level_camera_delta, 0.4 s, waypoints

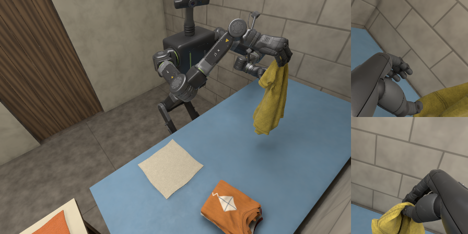R 396 390 701, 62 79 2, 55 -42 -72, 0, tips 14 36 126, 20 50 125, 4 50 125, -13 47 122, -28 49 109. L 453 611 861, 5 17 -98, -100 0 -5, 57, tips 15 -11 125, 21 -83 126, 4 -83 125, -13 -83 121, -28 -86 110. Base. Camera 1712, -6 69 72, 100 9 0

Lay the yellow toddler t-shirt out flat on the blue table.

Rt502522492i500489496m500496498r500500500l500500500 L488501494498498500493t500494500i500503500m500502500r500502500l500503500 B500500500
